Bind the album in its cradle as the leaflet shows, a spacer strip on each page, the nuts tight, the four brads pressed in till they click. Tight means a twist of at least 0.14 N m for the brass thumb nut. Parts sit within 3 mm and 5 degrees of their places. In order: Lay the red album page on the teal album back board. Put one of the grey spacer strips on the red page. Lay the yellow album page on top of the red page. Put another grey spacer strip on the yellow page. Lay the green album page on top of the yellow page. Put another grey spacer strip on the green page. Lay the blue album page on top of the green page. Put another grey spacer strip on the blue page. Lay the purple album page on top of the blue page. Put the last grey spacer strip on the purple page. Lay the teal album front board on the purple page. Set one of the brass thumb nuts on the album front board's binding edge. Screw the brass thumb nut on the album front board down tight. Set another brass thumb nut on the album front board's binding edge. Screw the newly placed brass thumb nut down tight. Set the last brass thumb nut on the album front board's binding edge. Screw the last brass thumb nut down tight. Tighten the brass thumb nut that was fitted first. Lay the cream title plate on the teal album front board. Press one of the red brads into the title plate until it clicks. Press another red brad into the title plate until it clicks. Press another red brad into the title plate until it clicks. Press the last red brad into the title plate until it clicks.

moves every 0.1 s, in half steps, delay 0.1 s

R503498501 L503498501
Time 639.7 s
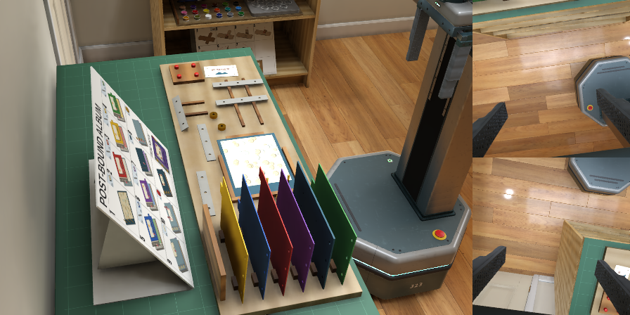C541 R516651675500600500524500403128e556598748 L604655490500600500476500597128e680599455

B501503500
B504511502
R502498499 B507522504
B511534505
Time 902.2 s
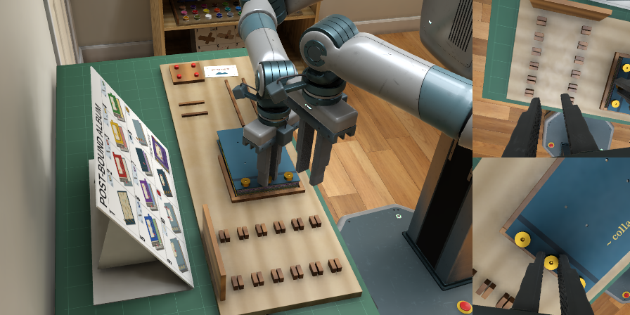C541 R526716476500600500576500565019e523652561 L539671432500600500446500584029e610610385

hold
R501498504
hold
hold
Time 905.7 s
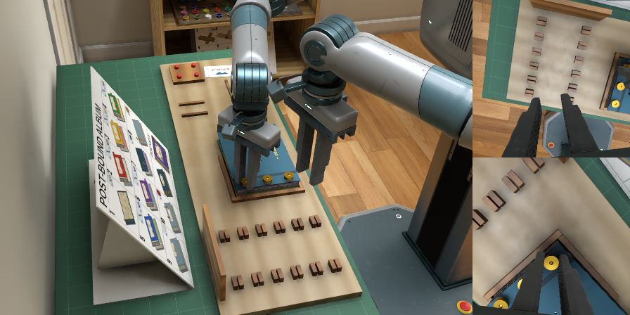C541 R513716473500600500421500561020e522642558 L539671432500600500446500584029e610610385

hold
R502498503500500500500
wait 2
R501498502500544500500
R501498502500590500500
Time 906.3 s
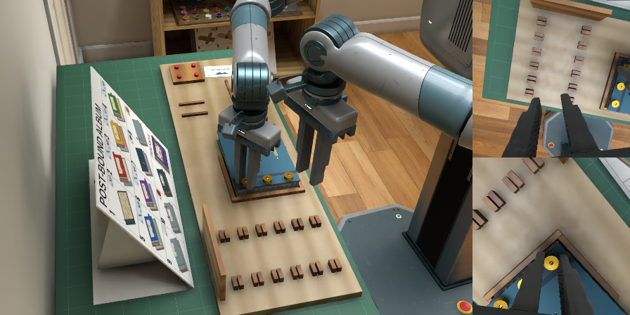C541 R513716473500600500421500562020e522642558 L539671432500600500446500584029e610610385

R501498502500626500500
R502498503500638500500
R502498503500644500500
R502498503500648500500
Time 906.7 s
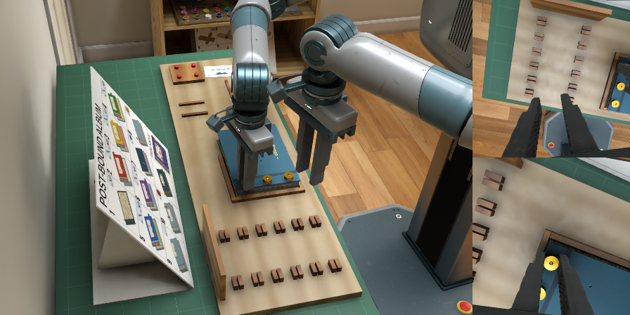C541 R513716473500600500474500597020e523645558 L539671432500600500446500584029e610610385

R501498502500648500500
R501498502500648500500e509528496
R501498502500646500500
R502498503500640500500
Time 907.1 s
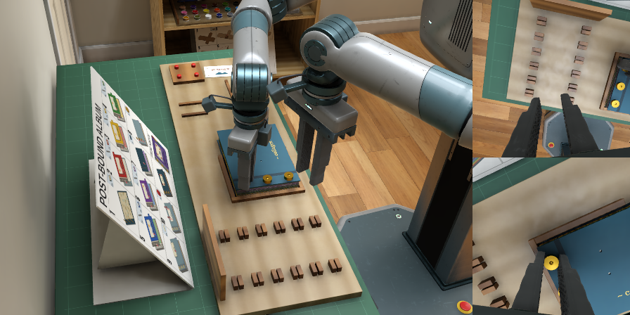C541 R513716473500600500552500586021e524648558 L539671432500600500446500584029e610610385

R502498503500602500500
R502498503500560500500
hold
hold
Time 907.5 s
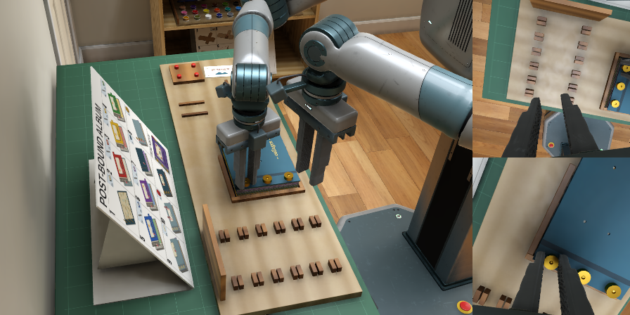C541 R513716473500600500588500547019e524650558 L539671432500600500446500584029e610610385

hold
hold
R502498503500500500510
hold
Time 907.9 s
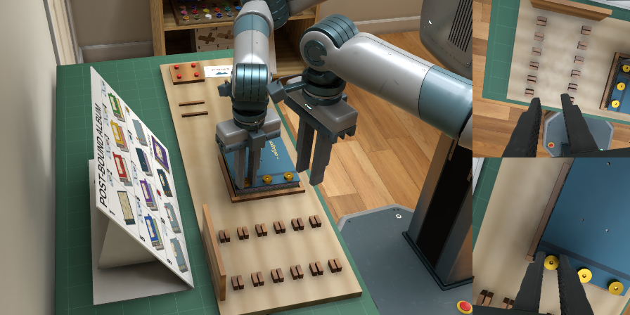C541 R513716473500600500589500546021e524651558 L539671432500600500446500584029e610610385

hold
hold
R501494504
R501484509
R499470520500496500540
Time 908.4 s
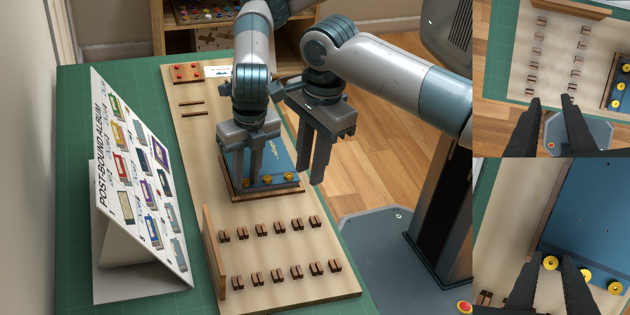C541 R513716474500600500589500546029e524650558 L539671432500600500446500584029e610610385

R495466552500486500540
R489470587500476500540
R484482622500466500500
R482490643500460500500
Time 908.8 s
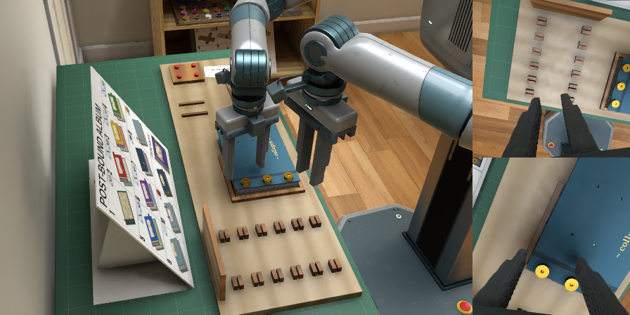C541 R512711484500600500584500555070e520649569 L539671432500600500446500584029e610610385

R481498653500458500500
R484500657500456500500
R482502658502456499500
R482502658502456499500
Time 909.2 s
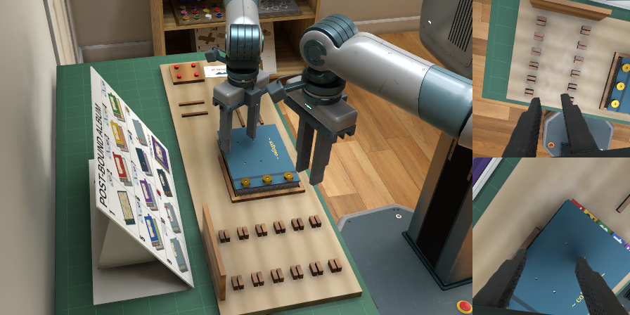C541 R509711508499600500568501573070e517648593 L539671432500600500446500584029e610610385

R482504658502456499500
R483504659502456499500
R483502659502456499500
R482502658502456499500
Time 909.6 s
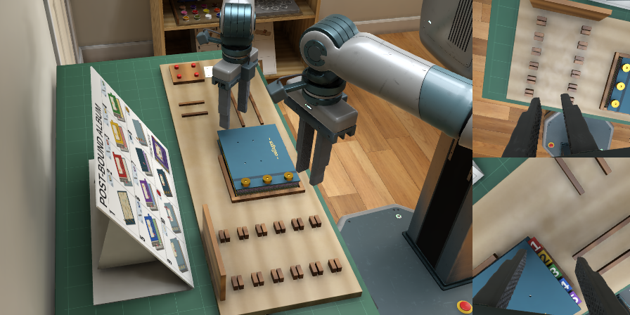C541 R506712533499600500549500587070e520647617 L539671432500600500446500584029e610610385

R482502658502456499500
R482502658500456500500
R482502658500456500500
R482502658500456500500e559472625
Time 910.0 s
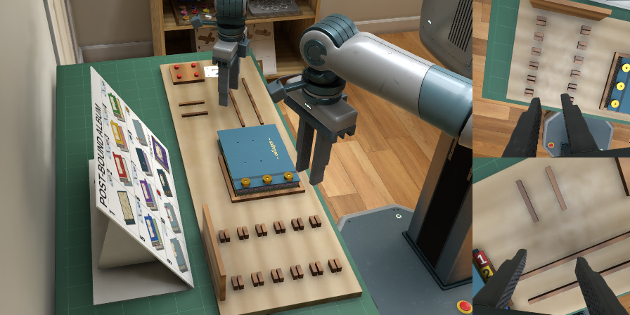C541 R502713558499600500526500597070e527644640 L539671432500600500446500584029e610610385

R481502656502456499500
R481502656502456499500
R481502653500458500500
R483502645500460500500
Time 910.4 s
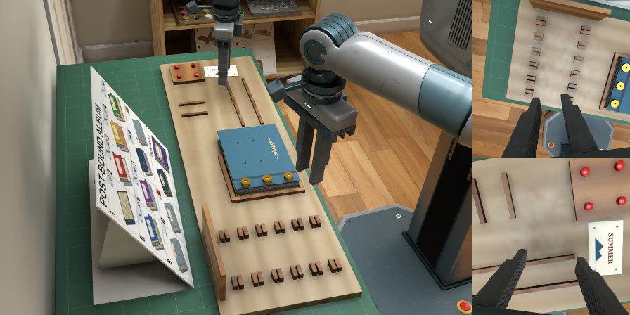C541 R499713583500600500502500600070e538640659 L539671432500600500446500584029e610610385

R488500617500468500500
R491498586500476500500
R495498549
R497498524503492501500
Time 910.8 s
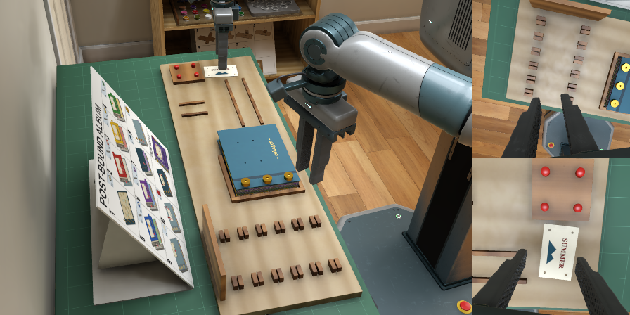C541 R497714598500600499487501599070e546637668 L539671432500600500446500584029e610610385

hold
hold
R503498501500500500500
hold
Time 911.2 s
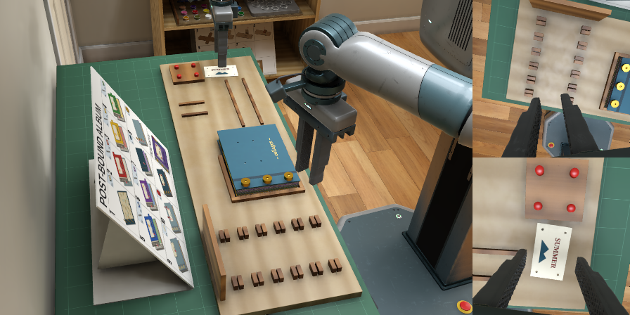C541 R497714600500600500485500599070e546637669 L539671432500600500446500584029e610610385

hold
R504518499
R504536499
R506554498
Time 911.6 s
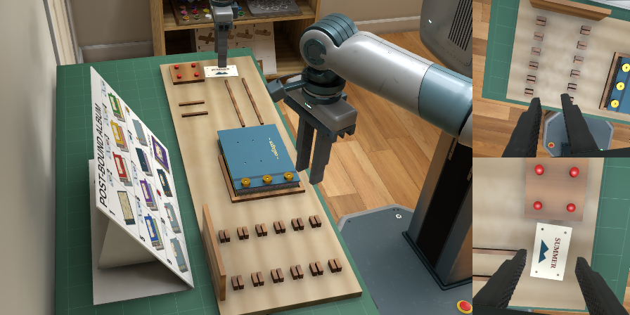C541 R497716600500600500486500599070e546638669 L539671432500600500446500584029e610610385

R506558498
R503546498
R503528501
R502512499
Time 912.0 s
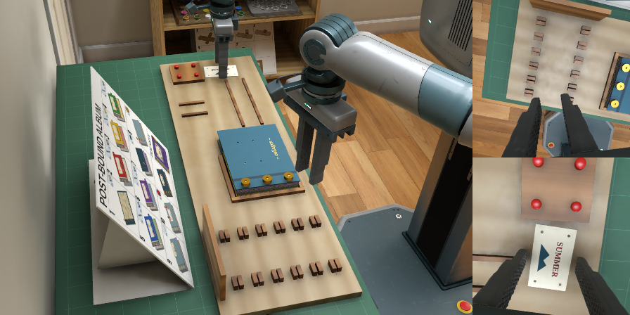C541 R497724599500600500486500599070e546641668 L539671432500600500446500584029e610610385

hold
hold
R503500501500502500460
R503500501500502500460
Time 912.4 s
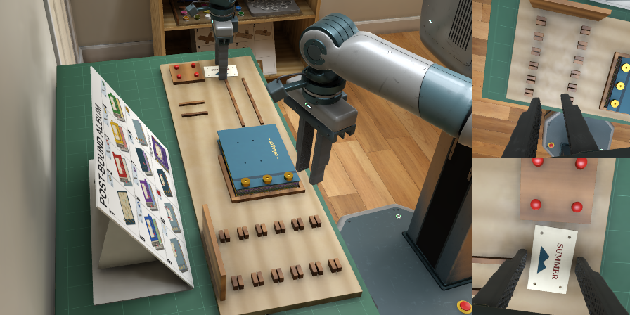C541 R497724599500600500486500599057e546641668 L539671432500600500446500584029e610610385

R503500501500500500460
R503500501500500500490
R503500501500500500490
R503500501500500500490
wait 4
R503484501500498500500
R503466498500494500500
R503442491500488500500e492474498
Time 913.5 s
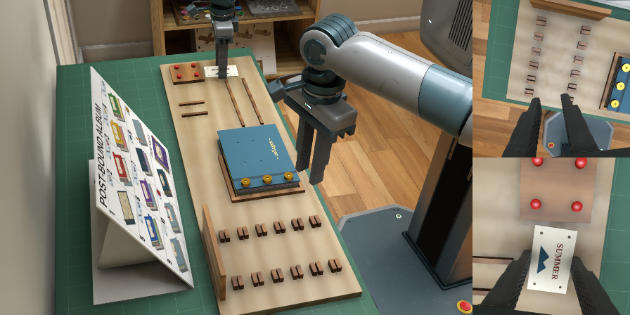C541 R497724599500600500486500599057e546641668 L539671432500600500446500584029e610610385

R507430476500480500500
R513436445500466500500
R518454413500454500500
R524476382500442500500
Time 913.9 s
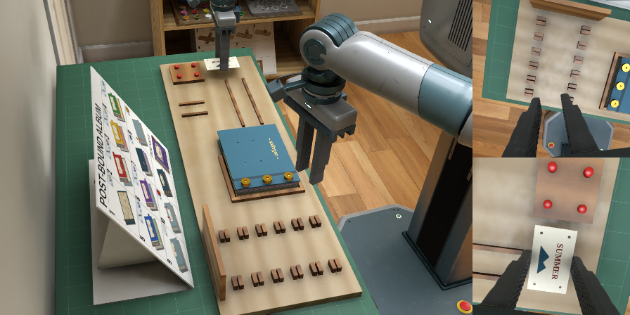C541 R498714595500600500473500596057e543637665 L539671432500600500446500584029e610610385

R526490364500436500500
R530496356500432500500
R531496350500430500500
R532498352500430500500e432512379
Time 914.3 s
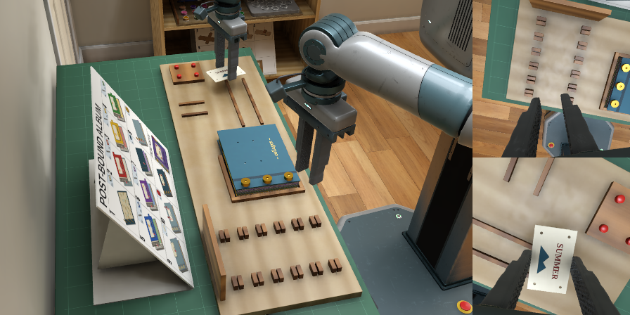C541 R502712574500600500442500581057e532641650 L539671432500600500446500584029e610610385

R531498350500430500500
R531498350500430500500
R531498350498430501500
R531498350498430501500
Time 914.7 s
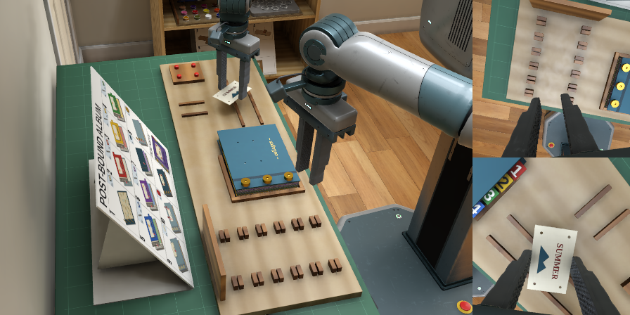C541 R506712550500600501415500553057e522642630 L539671432500600500446500584029e610610385

R532500352498430501500
R532500352500430500500
R530500353500430500500
R530498356498432501500
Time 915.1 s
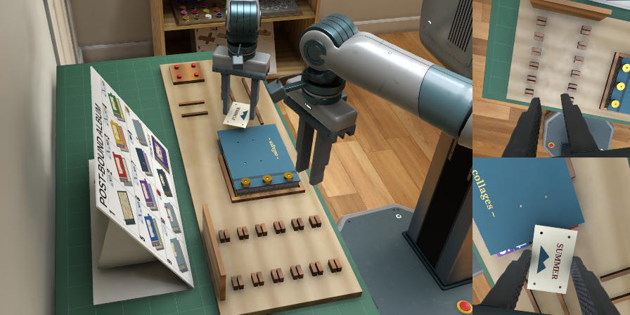C541 R511713526500600501401500517057e517643607 L539671432500600500446500584029e610610385

R528498364498436501500
R525498391498448501500
R517498423498462501500
R511498456
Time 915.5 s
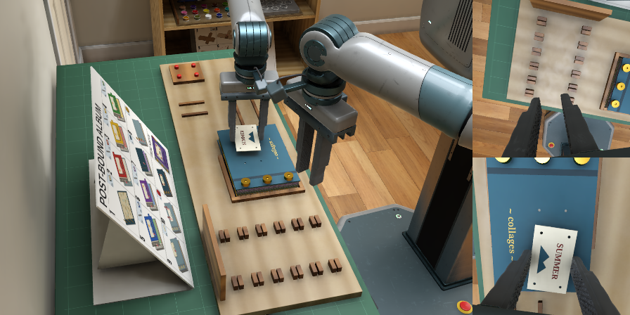C541 R515713505500600501401500484057e516643589 L539671432500600500446500584029e610610385

hold
hold
hold
hold
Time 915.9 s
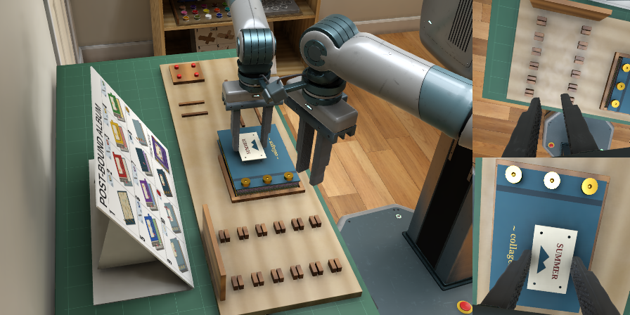C541 R516713502500600500403500478057e516643586 L539671432500600500446500584029e610610385

hold
R501498502
hold
R500498500
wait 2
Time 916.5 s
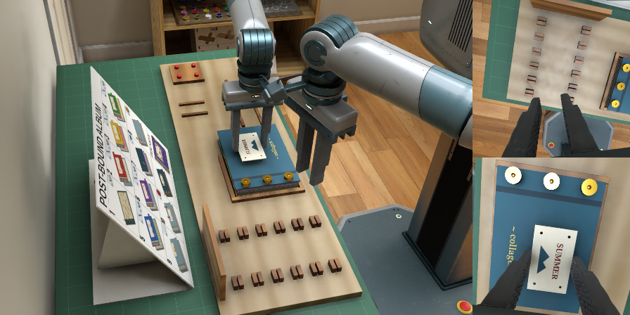C541 R516713501500600500403500478057e516643586 L539671432500600500446500584029e610610385

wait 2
R502500503
R502504503
R503510505
R502514506
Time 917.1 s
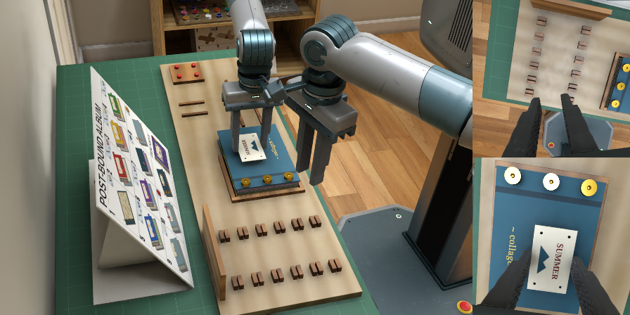C541 R516714501500600500403500478057e516643586 L539671432500600500446500584029e610610385

R502516506
R502514503500498500500
R502512503
hold
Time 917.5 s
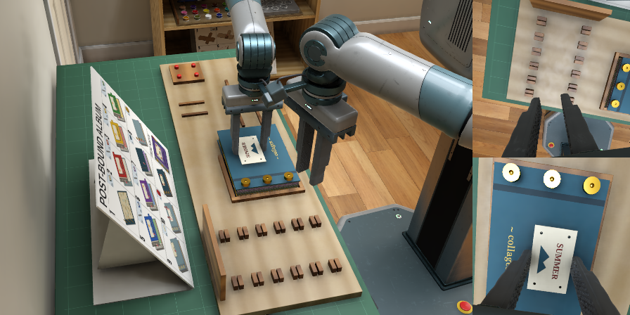C541 R516716502500600500403500477057e517645586 L539671432500600500446500584029e610610385

hold
R501500502
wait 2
R501498502500500500510
hold
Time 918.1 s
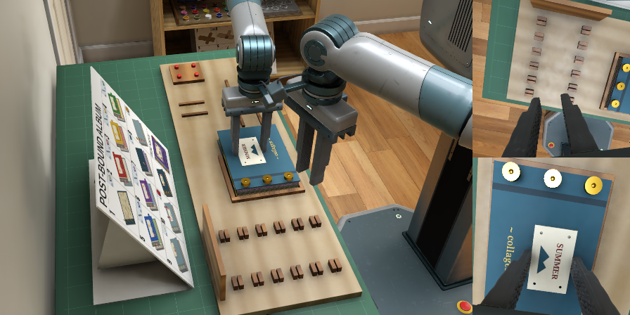C541 R516717501500600501403500477057e517645586 L539671432500600500446500584029e610610385

hold
hold
R502492503
R502478506500502500500
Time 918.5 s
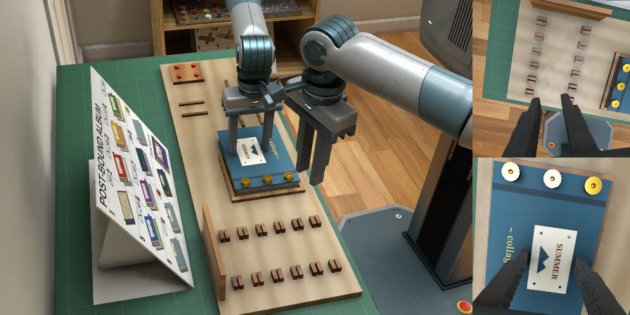C541 R516717501500600501403500477067e517645586 L539671432500600500446500584029e610610385

R493468524500506500460
R480464552500514500460
R464472590500522500474
R449484624498530501500
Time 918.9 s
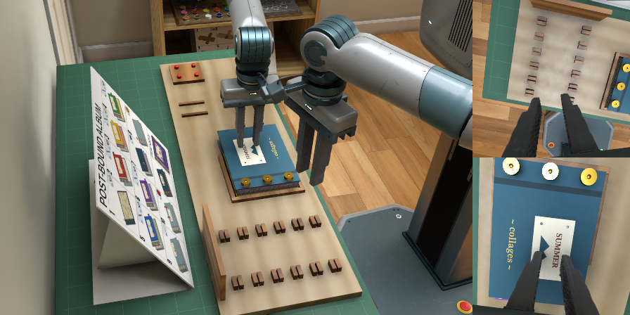C541 R513712508500600501402500483024e516642592 L540671432500600500446500584029e610610385

R441494647500536500500e507488638
R437502657500540500500
R437504659500542500500
R437504659500542500500
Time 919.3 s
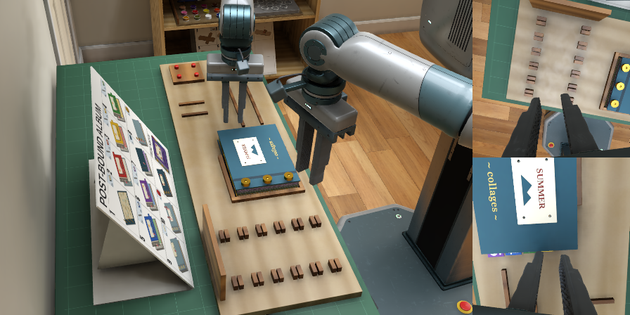C541 R503712531499600500400499503024e518641615 L539671432500600500446500584029e610610385

R435504661500540500500
R436504662500540500500
R436504662500540500500
R436504662500542500500
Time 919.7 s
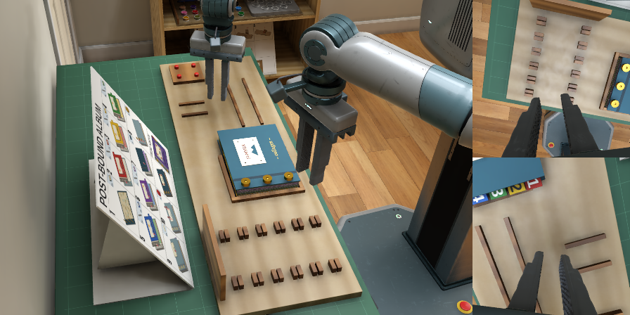C541 R493713556500600500403500525024e524640636 L539671432500600500446500584029e610610385

R436504658500540500500
R438504654500540500500e542484583
R446504634500534500500
R459502606500526500500
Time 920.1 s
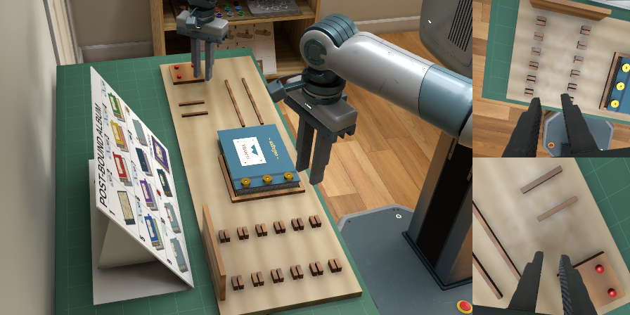C541 R483714580500600499411501546024e531638650 L539671432500600500446500584029e610610385

R474500569501518502500
R487498538
R496498515
hold
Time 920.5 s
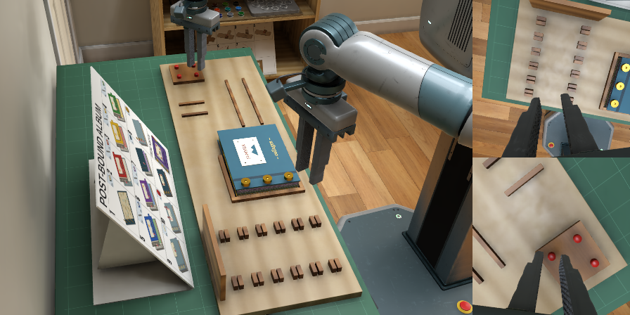C541 R479714589500600500415500552024e534637655 L539671432500600500446500584029e610610385

hold
hold
R503510501
R506524501
R506534501
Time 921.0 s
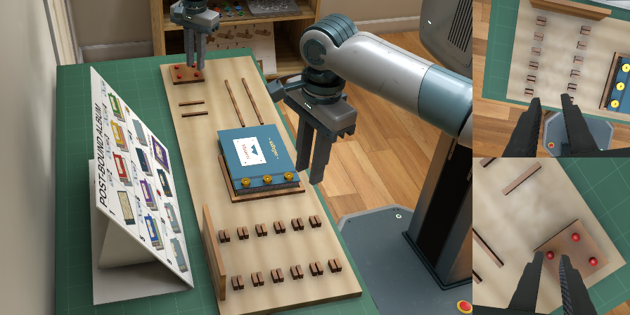C541 R479715589500600500415500553024e534638654 L539671432500600500446500584029e610610385

R506536501
R503528501
R503516501
hold
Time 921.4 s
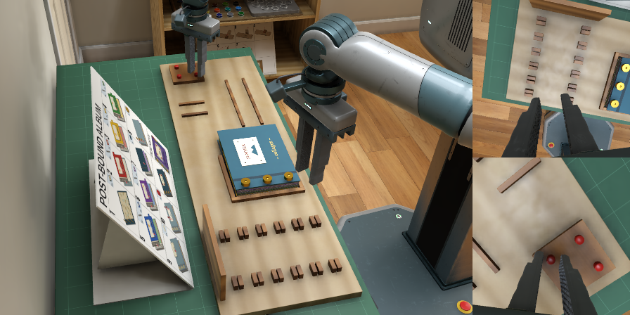C541 R480720589500600500415500553024e534640654 L539671432500600500446500584029e610610385

hold
hold
R503498501500500500476
hold
hold
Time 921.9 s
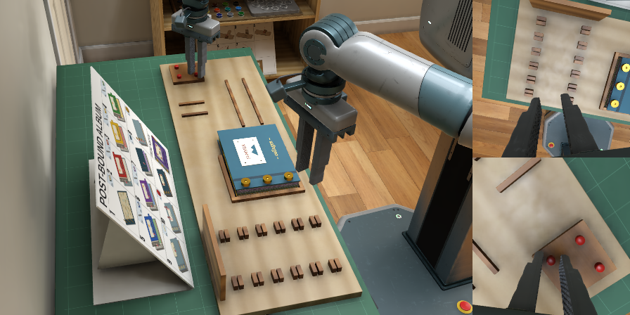C541 R480721590500600500415500553011e534640654 L539671432500600500446500584029e610610385

hold
R502498499
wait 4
R503498498
hold
hold
hold
R503488501
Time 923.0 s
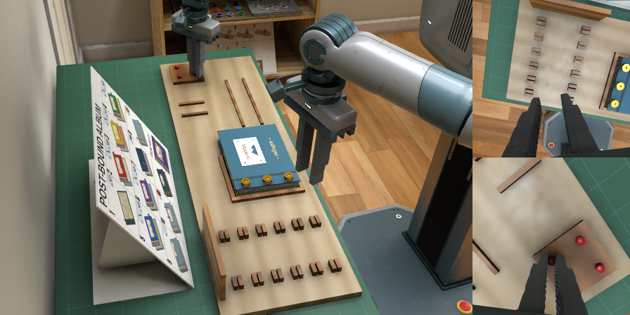C541 R480721589500600500415500553011e534640654 L539671432500600500446500584029e610610385

R505476497
R513458479
R526448453
R541444419
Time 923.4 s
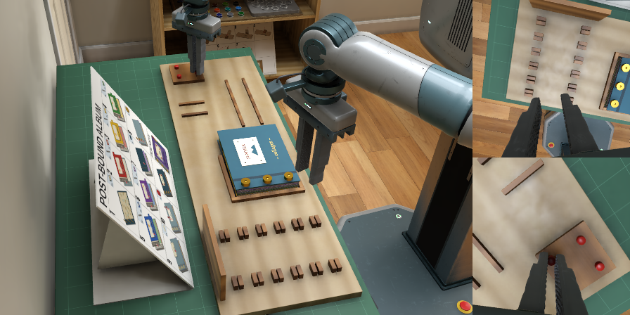C541 R481716587500600500415500553011e534638654 L539671432500600500446500584029e610610385

R557448388
R568458369
R574468360e454500415
R576480356e452504402
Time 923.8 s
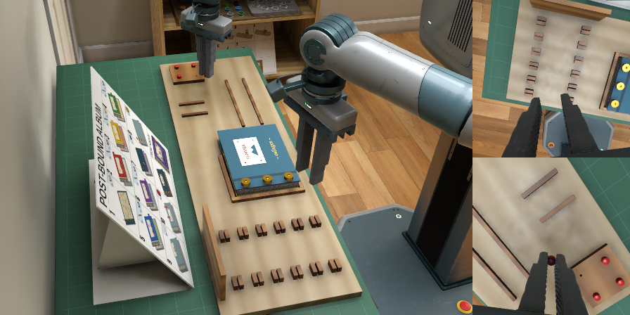C541 R490709568499600500415499553011e528638644 L539671432500600500446500584029e610610385

R575488354e454508393
R577494353e457512387
R577496353
R577498353
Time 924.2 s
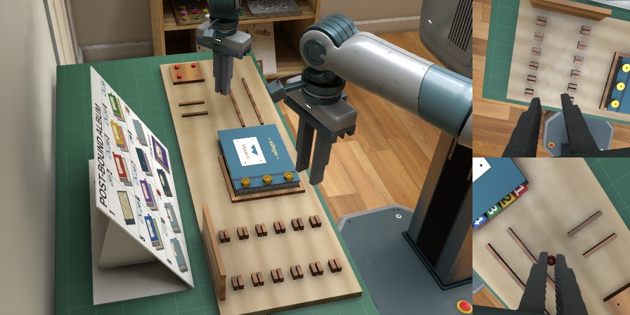C541 R502708545500600500415500553011e521639627 L539671432500600500446500584029e610610385

R577498353
R574498357
R569498368
R558498393
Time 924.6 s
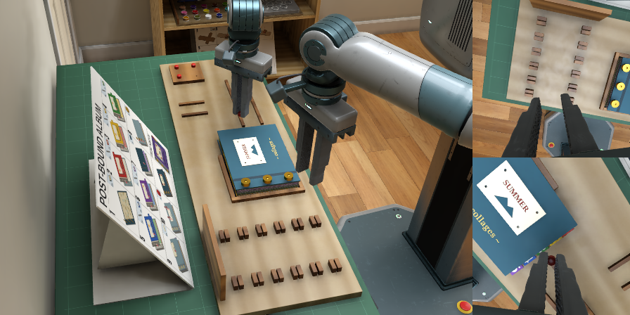C541 R513708522500600501415500553011e517641606 L539671432500600500446500584029e610610385

R542498423
R526498456
R514498481
hold
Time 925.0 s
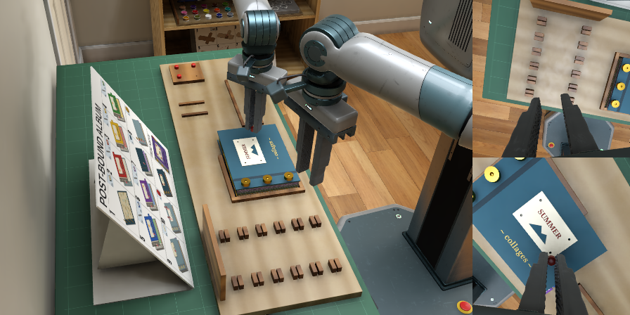C541 R518708511500600500415500553011e516642596 L539671432500600500446500584029e610610385

hold
hold
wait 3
R501498504
hold
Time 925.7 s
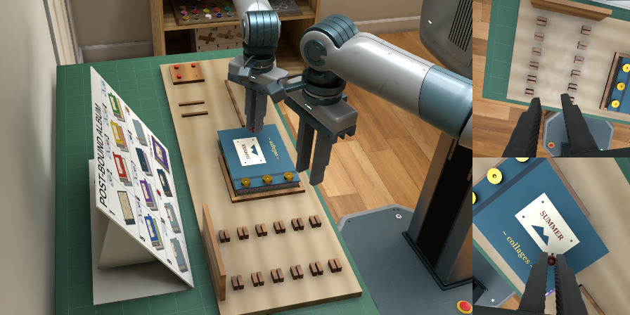C541 R519708511500600500415500553011e516642596 L539671432500600500446500584029e610610385

hold
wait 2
R502508503
R501516504
R501528504
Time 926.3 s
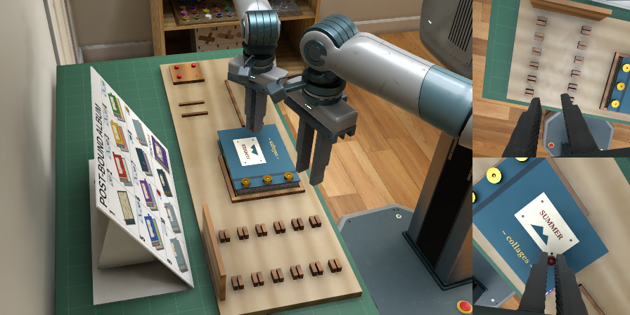C541 R519708512500600500415500553011e516643597 L539671432500600500446500584029e610610385

R499532503
R499530503
R501522502
R502518503
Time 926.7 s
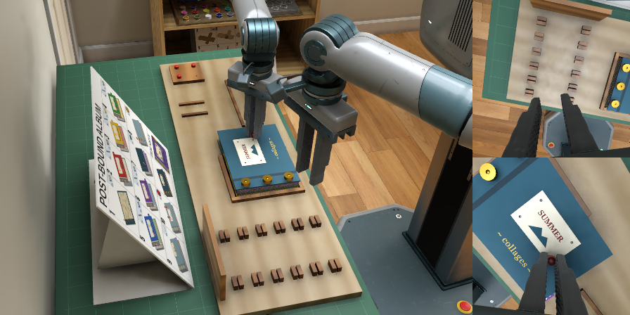C541 R518713512500600500415500553011e517646597 L539671432500600500446500584029e610610385

R502516503
R501514502
R501516502
R501518502
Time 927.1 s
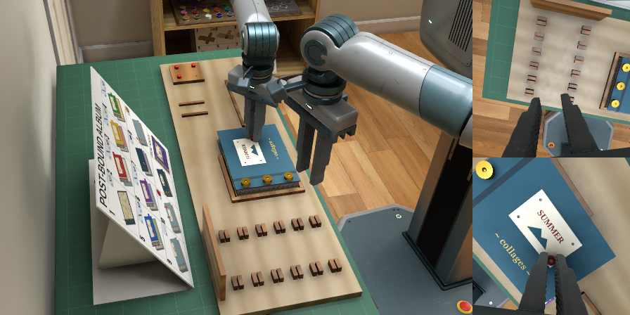C541 R518715512500600500415500553011e517646597 L540671432500600500446500584029e610610385

hold
hold
R501512502
R501506502
R501500502
